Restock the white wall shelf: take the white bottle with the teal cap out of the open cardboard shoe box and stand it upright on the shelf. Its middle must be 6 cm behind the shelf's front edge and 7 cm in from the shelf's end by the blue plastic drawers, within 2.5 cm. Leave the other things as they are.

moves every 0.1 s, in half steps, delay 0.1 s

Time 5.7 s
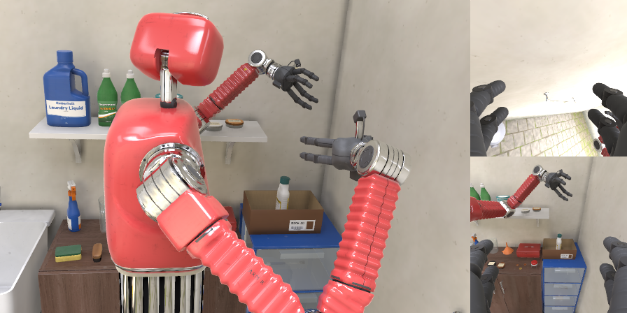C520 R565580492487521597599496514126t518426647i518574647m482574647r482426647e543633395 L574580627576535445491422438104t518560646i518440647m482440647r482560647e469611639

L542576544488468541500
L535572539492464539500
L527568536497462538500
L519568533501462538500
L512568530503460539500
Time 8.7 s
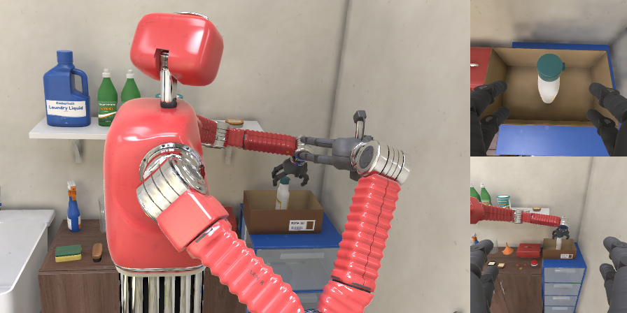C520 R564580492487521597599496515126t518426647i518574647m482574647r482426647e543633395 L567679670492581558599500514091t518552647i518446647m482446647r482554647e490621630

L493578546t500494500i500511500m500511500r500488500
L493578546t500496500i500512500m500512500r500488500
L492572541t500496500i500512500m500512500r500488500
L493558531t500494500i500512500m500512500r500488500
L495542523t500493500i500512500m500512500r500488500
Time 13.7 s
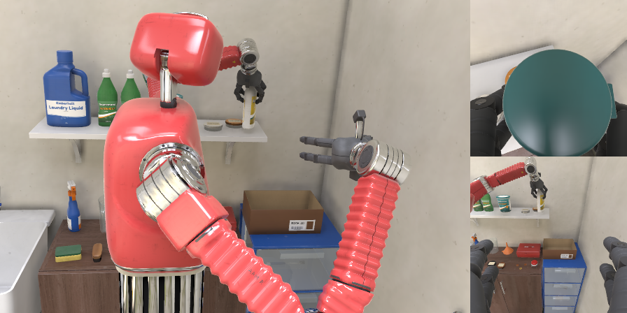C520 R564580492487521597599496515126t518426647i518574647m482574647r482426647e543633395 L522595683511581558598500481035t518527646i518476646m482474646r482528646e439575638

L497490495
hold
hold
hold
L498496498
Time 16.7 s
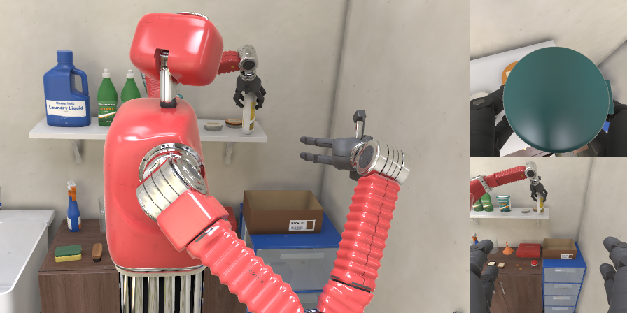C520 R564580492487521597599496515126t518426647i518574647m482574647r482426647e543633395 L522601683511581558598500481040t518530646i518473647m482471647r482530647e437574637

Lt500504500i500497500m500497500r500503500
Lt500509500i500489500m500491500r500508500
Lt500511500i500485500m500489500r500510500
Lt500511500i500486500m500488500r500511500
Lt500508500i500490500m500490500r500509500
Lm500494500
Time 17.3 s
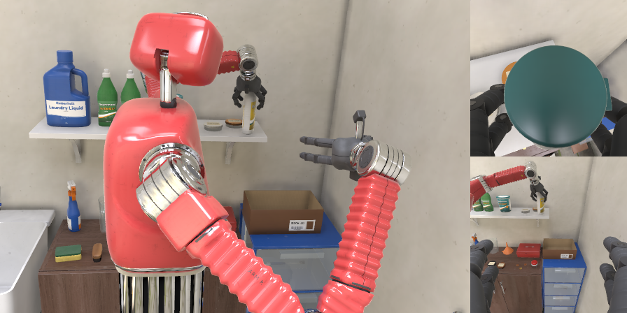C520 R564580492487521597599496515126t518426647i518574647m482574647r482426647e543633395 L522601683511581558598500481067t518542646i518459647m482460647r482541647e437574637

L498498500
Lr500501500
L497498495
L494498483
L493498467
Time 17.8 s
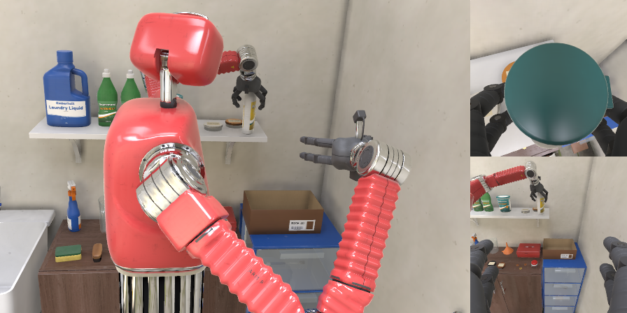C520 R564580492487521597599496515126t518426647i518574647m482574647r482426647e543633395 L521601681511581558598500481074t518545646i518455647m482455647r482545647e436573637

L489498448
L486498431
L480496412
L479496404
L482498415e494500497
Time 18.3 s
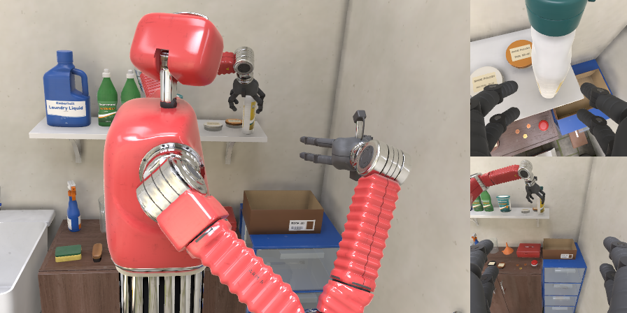C520 R564580492487521597599496515126t518426647i518574647m482574647r482426647e543633395 L518601662511580558598500481074t518545646i518455647m482455647r482545647e431571635

L486498431e500504500
L491498450e504500501
L494498469e500496500
L496498485e500492498
Le500494498
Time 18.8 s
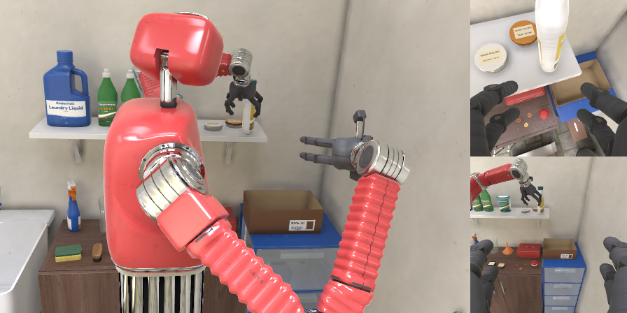C520 R564580492487521597599496515126t518426647i518574647m482574647r482426647e543633395 L516601651511581558598500481074t518545646i518455647m482455647r482545647e431571635

hold
hold
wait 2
L500498500
L500500500
hold
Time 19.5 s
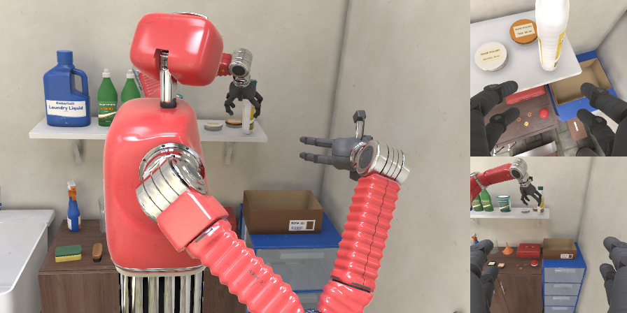C520 R564580492487521597599496515126t518426647i518574647m482574647r482426647e543633395 L516601651511581558598500481074t518545646i518455647m482455647r482545647e431570635

hold
hold
hold
hold
hold
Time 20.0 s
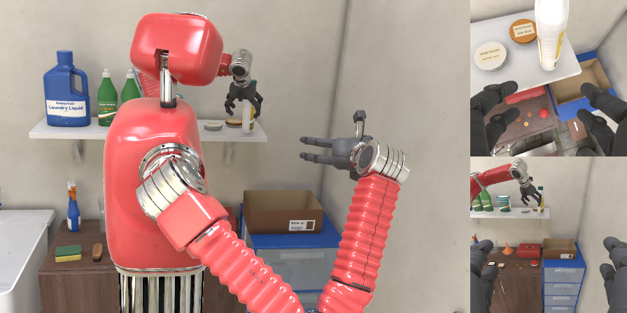C520 R564580492487521597599496515126t518426647i518574647m482574647r482426647e543633395 L516601651511581558598500481074t518545646i518455647m482455647r482545647e431570635

hold
hold
hold
hold
hold
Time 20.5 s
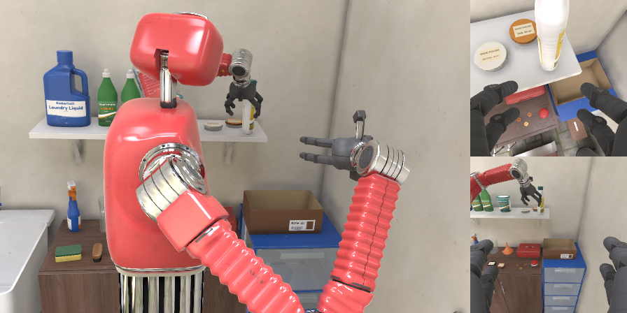C520 R564580492487521597599496515126t518426647i518574647m482574647r482426647e543633395 L516601651511581558598500481074t518545646i518455647m482455647r482545647e431570635

done
